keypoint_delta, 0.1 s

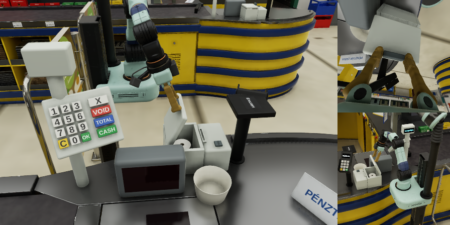R 17 408 677, 34 94 3, -9 0 100, 50. Camera 651, 0 55 83, 100 0 0

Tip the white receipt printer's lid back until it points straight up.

R469496496490504511492503490
